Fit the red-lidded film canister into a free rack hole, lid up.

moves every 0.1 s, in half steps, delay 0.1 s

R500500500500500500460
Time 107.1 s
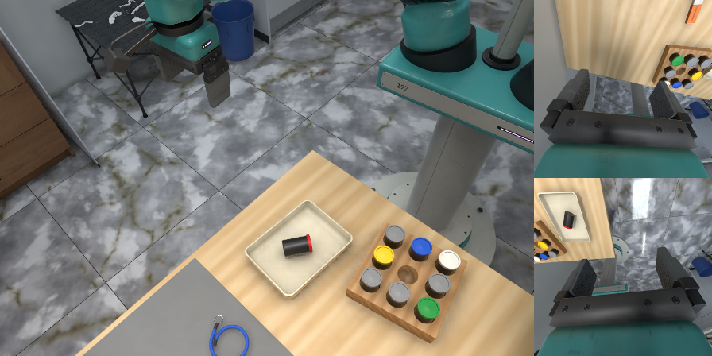C553 R463607376499600500423499564094 L583624276501600501424500564094

R507502495503496501460
R517506489505488502460
R533514480511470506468
R546522475517452510500
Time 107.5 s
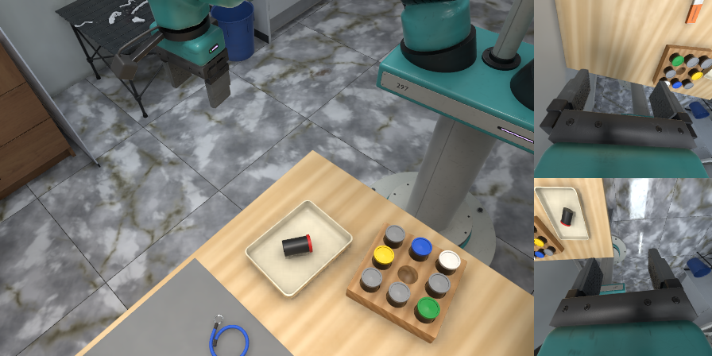C553 R466608375498600503419497558068 L583624276501600500424500564094

R556532469525438514500
R561538464528432515500
R562542462526432515500
R562546462526434515500
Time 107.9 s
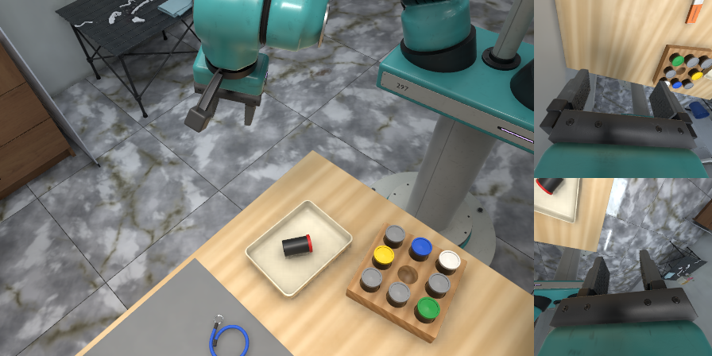C553 R478615368483597516403480513049 L583624276501600501424500564094

R563552459528432515500
R563554459525434514500
R561558460525434514500
R557560460526434515500
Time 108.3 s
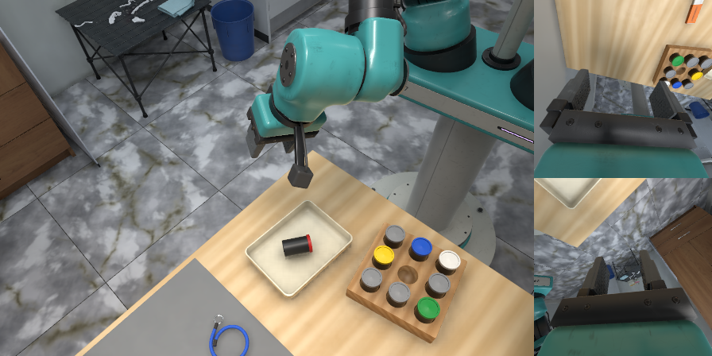C553 R493627359462590521413473460049 L583624276501600501424500564094

R555564460528432515500
R550564463525432514500
R543566463525432514500
R536564466526432515500
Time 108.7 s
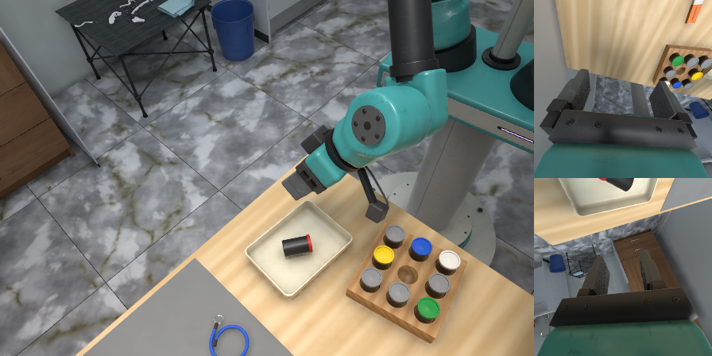C553 R504641350443581513448477418049 L583624276501600500424500564094

R528566469526432515500
R520564475525434514500
R511560478522442513500
R500552485517454510500
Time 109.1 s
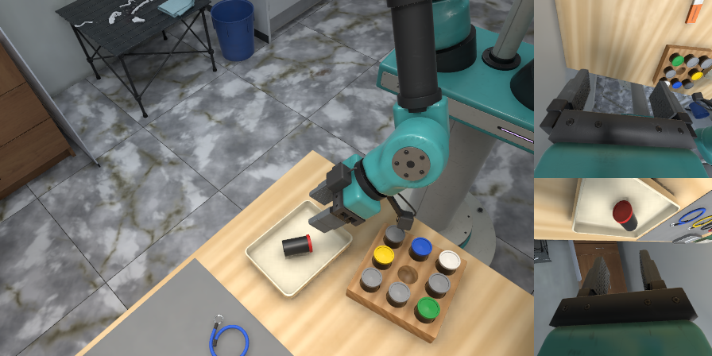C553 R510653345432574499492491401049 L583624276501600500424500564094

R496542491511470506500
R492528497
R495516498500498500500
hold
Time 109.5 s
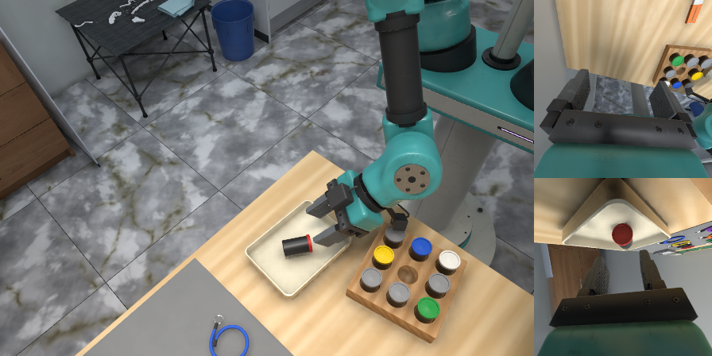C553 R510663342430571489516500401049 L583624276501600500424500564094

hold
hold
hold
R497508499
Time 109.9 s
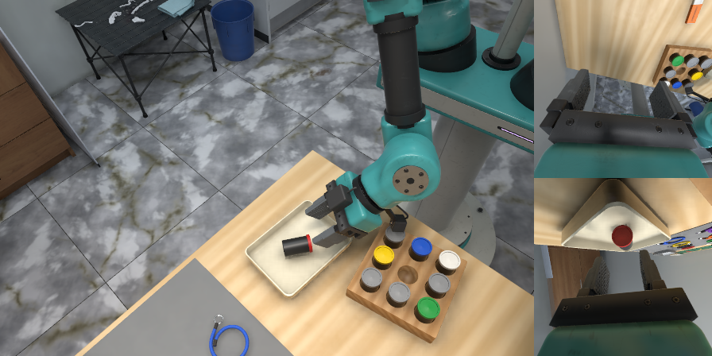C553 R510663342430571489516500401049 L583624276501600500424500564094

R492518497
R489530494500498500500
R489536494
R487538494
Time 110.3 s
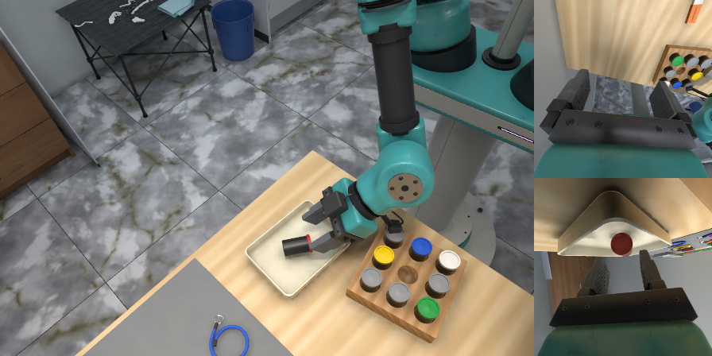C553 R509667342430571489516500401049 L583624276501600500424500564094

R486530497
R489522500
R496512500
R497506499
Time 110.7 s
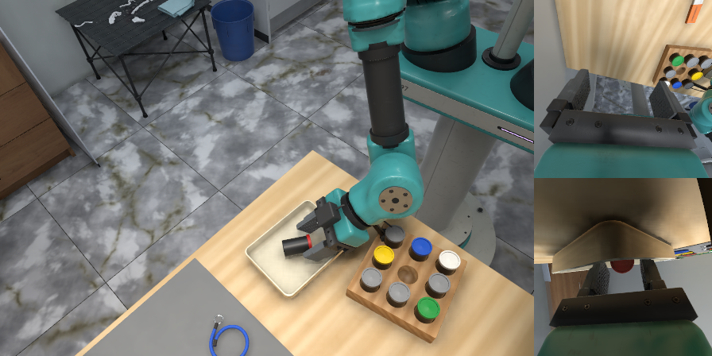C553 R506674341430571488516500401049 L583624276501600500424500564094

hold
hold
hold
R500500500500500500470
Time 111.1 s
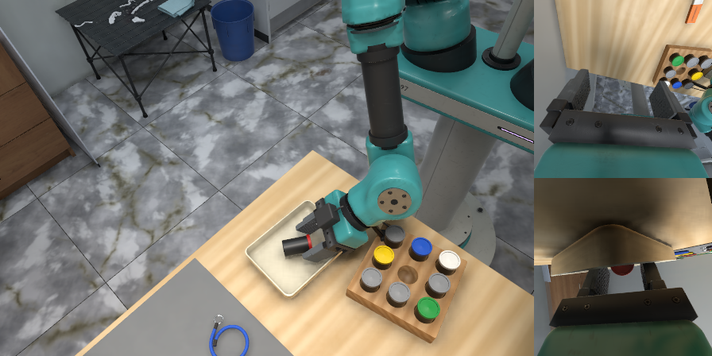C553 R506674341430571488516500401049 L583624276501600500424500564094

hold
hold
hold
hold
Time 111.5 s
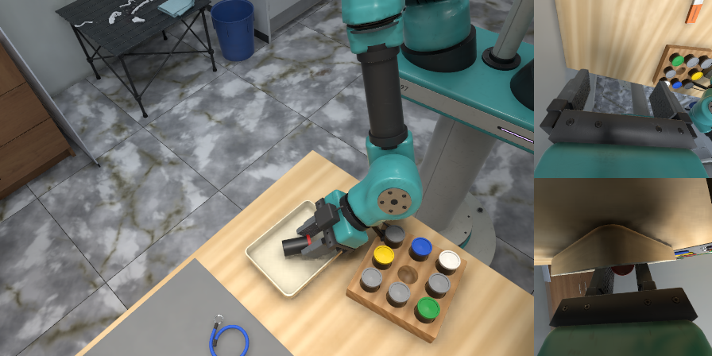C553 R506674341430571488516500401033 L583624276501600500424500564094

hold
R500494500499500498500
R500484500499500496500
R504468500497504486500
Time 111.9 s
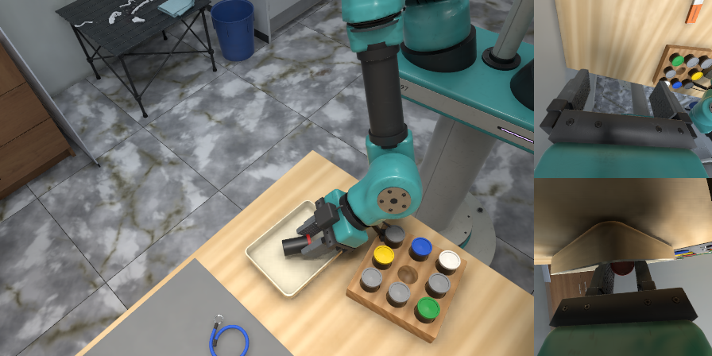C553 R506674341431571488516500401033 L583624276501600501424500564094

R506456500495512472500
R514446497492516460500
R524442490489518453500
R535442486489518451500
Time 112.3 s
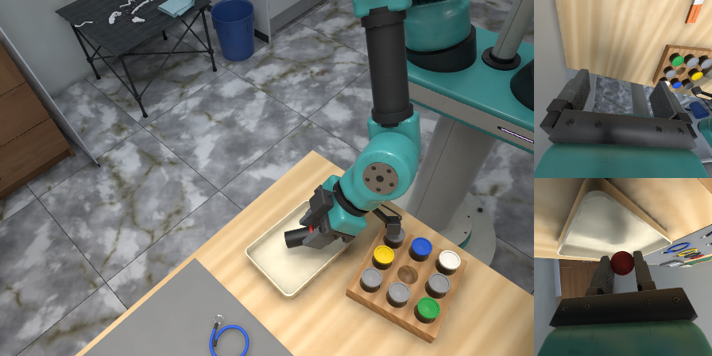C553 R508664340448585490506492401033 L583624276501600501424500564094

R544444482489518453500
R552448479490518454500
R559456476492518454500
R565466474491518452500
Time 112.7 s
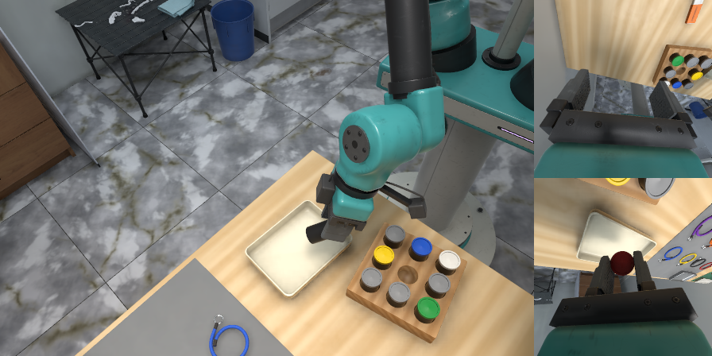C553 R516653337475596488491485401033 L583624276501600501424500564094

R567482473491518450500
R568496470490520448500
R568502470490520448500
R567502473491518450500
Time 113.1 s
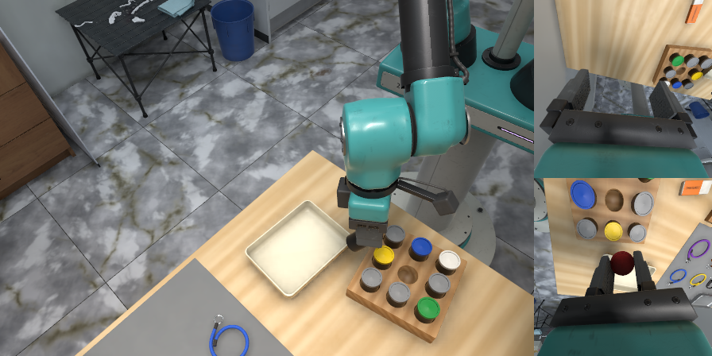C553 R532648330513597480469485406033 L583624276501600500424500564094

R559502476491518450500
R551506477490518448500
R540510482488518449500
R530518488490518454500
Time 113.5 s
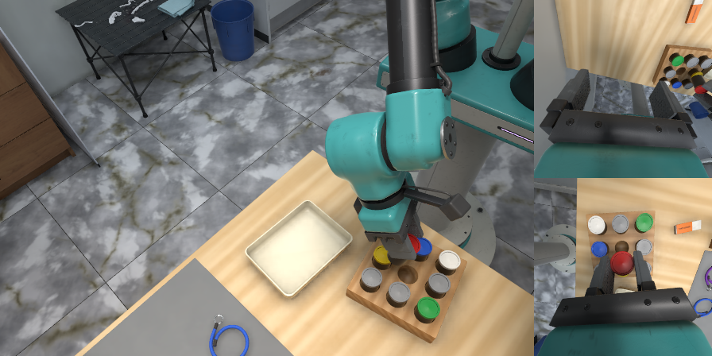C553 R544649324543585469452492413033 L583624276501600500424500564094

R517534493494512468500
R509544496497506482500
R503538501501502491500
R501524502
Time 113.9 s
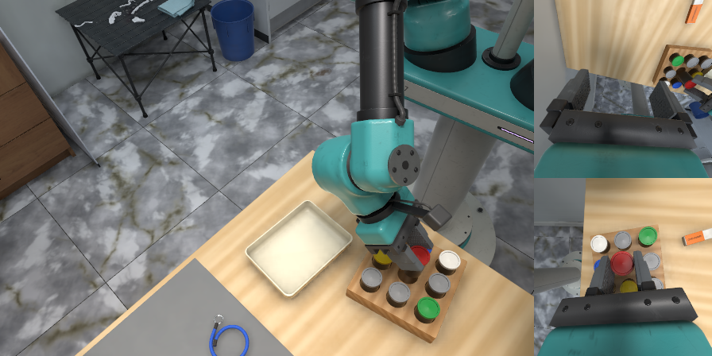C553 R548656323556573462444499417033 L583624276501600500424500564094

R499512503
R501504502500500500500
hold
R500500500
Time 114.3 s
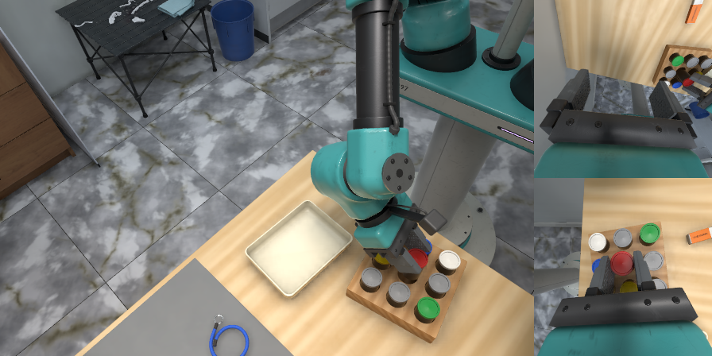C553 R548658323557573462444500417033 L583624276501600500424500564094

R500502500
R497506499501502502500
R497510497
R499512498501500502500
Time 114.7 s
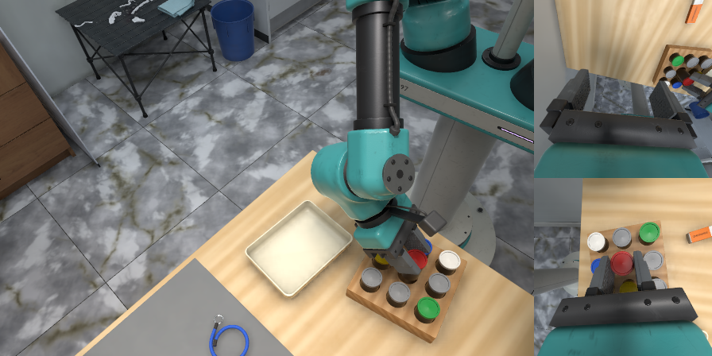C553 R547659323556574462444500417033 L583624276501600500424500564094

R500512500501500502500
R500510500
R500510500
R500510500
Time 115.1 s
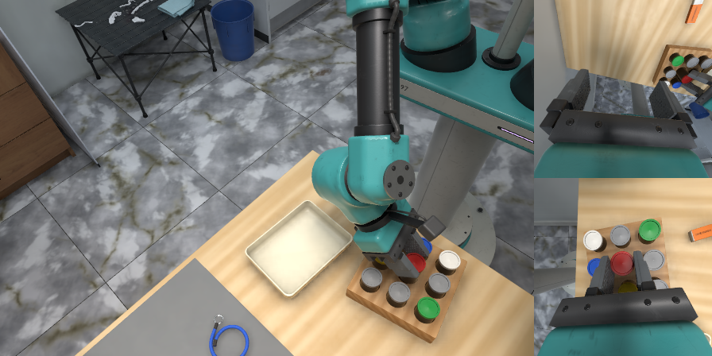C553 R547661323555574462444499417033 L583624276501600500424500564094

R500510500
R500510500
R500510500
R500512500
